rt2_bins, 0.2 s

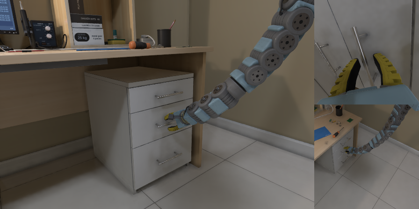R 430 443 51, 75 45 -48, 42 24 88, 39. Base. Camera -535 631 446, 95 -13 -28, -14 -99 -2

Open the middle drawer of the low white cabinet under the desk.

0 129 128 128 128 128 128 149 128 128 128
